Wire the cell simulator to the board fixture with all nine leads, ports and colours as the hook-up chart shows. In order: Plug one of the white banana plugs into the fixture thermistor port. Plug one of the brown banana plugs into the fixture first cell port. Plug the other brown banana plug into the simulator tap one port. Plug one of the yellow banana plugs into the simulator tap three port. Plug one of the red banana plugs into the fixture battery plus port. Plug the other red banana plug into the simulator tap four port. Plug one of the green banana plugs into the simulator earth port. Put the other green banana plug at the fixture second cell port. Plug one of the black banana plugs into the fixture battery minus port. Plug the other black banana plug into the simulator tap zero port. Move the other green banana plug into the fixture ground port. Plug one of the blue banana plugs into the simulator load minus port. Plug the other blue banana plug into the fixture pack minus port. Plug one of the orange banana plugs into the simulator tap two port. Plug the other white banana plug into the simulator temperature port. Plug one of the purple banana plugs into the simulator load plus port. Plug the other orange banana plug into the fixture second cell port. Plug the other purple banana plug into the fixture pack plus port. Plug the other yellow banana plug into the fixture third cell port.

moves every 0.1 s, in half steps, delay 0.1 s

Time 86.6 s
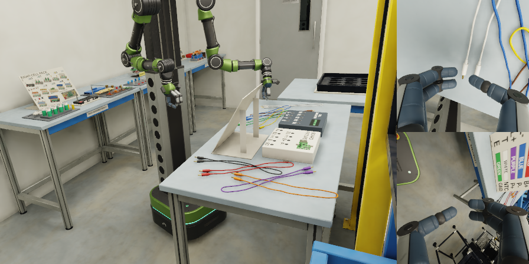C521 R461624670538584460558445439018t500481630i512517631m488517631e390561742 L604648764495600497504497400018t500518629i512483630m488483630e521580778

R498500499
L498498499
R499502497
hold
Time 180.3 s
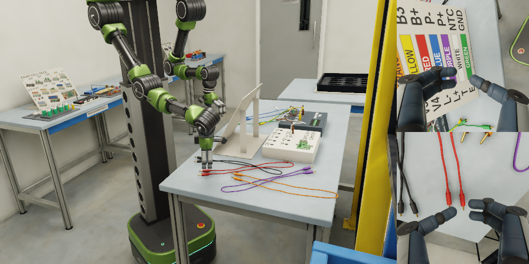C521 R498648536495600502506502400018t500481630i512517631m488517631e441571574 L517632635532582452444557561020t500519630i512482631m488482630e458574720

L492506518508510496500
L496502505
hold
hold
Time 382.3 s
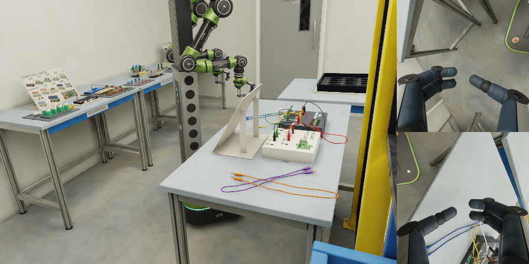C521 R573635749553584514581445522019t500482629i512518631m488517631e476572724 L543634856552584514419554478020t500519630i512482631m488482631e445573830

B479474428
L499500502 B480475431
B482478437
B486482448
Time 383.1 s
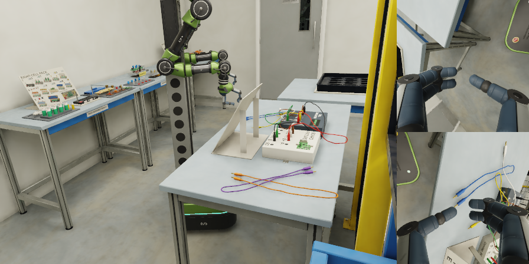C521 R548635709555584498584445497019t500482629i512518631m488517631e447572715 L552634820554584498416554503020t500519630i512482631m488482631e451573825

B497486472
B495478455
B493472442
B492468434
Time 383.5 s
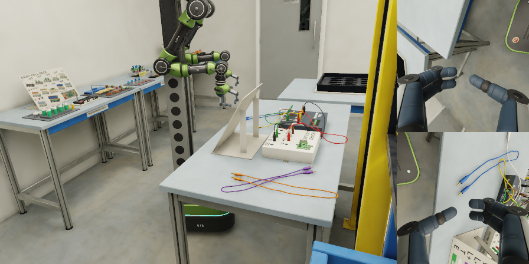C521 R541635699554584492583445489019t500482629i512518631m488517631e442572713 L556634808553584492416554511020t500519630i512482631m488482631e454573822

B491466430
B491466429
B492469433
B493473442
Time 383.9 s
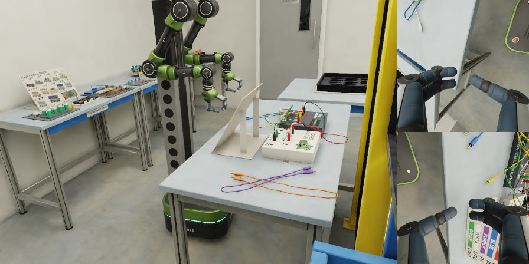C521 R520636674552584482579445472019t500482629i512518631m488517631e427572709 L557634778551584482421554528020t500519630i512482631m488482631e461573814

B494479454
B496485469
B499493486
hold
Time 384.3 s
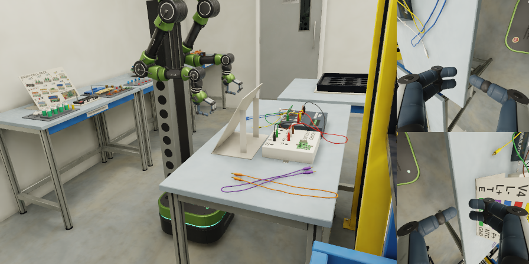C521 R506635663549584476575445463019t500482629i512518631m488517631e416572709 L555634762548584476425554538020t500519630i512482631m488482631e465573808

hold
hold
hold
hold
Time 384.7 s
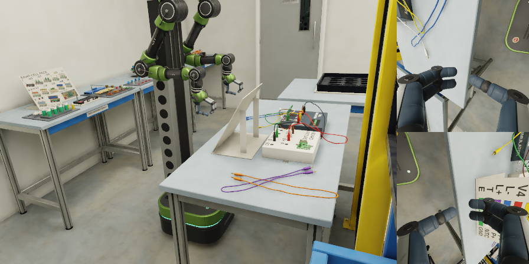C521 R507635663549584476575445463019t500482629i512518631m488517631e416572709 L556634762548584476424554537020t500519630i512482631m488482631e465573807

hold
L500502487499492502500
L504504476496482505500
L507506460493468508500
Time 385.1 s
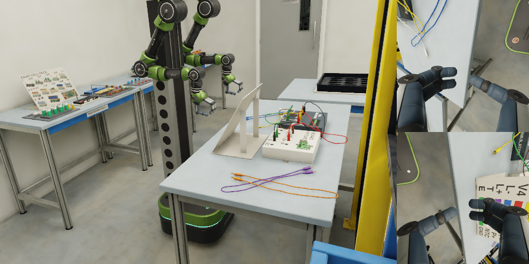C521 R506635663549584476575445463019t500482629i512518631m488517631e416572709 L555634761548584477423554535020t500519630i512482631m488482631e466573808

L509506450492456512500
L507508441490442516500
L507510437488434517500
L507510437487426519500
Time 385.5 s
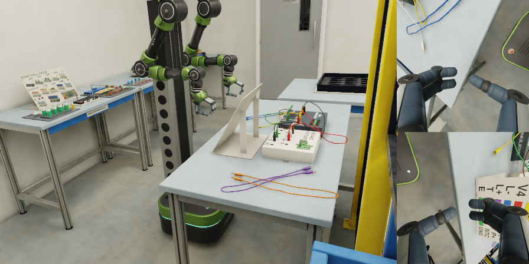C521 R507635663549584476575445463019t500482629i512518631m488517631e416572709 L557635753548587486413549510020t500519630i512482631m488482631e476577812

L505510441485424518500
L507508443485422520500
L506508445485422520500
L508508446485422520500
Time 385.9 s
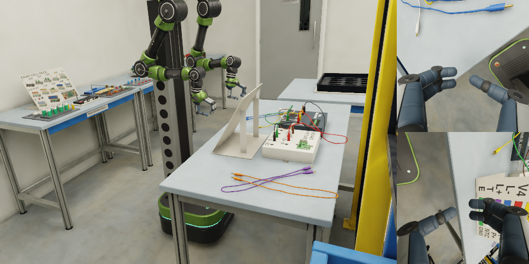C521 R507635663549584476575445463019t500482629i512518631m488517631e416572709 L558637743541591499414539466020t500519630i512482631m488482631e487583810

L507510448485422520500
L507510449485422520500
L507510449485422520500
L507510448485422520500
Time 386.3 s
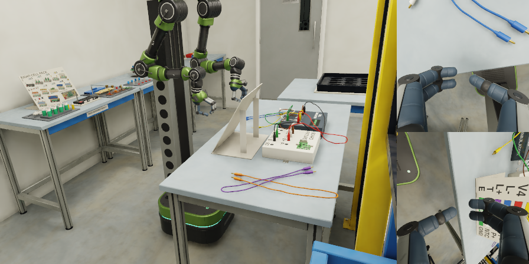C521 R507635663549584476575445463019t500482629i512518631m488517631e416572709 L559639734528596508436525427020t500519630i512482631m488482631e494586805

L507510448485420520500
L507510448485420518500
L508512446485422518500
L507514443485422518500
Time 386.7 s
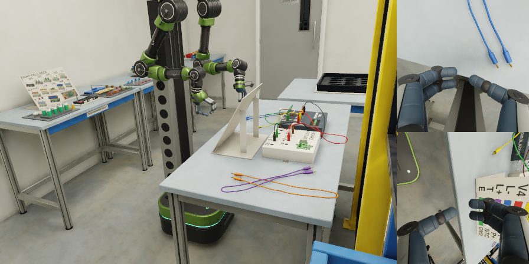C521 R507635663549584476575445463019t500482629i512518631m488517631e416572709 L560641725512599510476512404020t500519630i512482631m488482631e499588800

L508516439485424518500
L505520441486430516500
L507520443487440514500
L505524453490458509500
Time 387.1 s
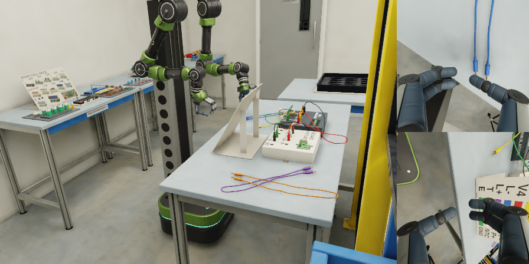C521 R507635663549584476575445463019t500482629i512518631m488517631e416572709 L561644714498600504519504402020t500519630i512482631m488482631e504590797

L505524461494476504500
L501520477497490501500
hold
hold
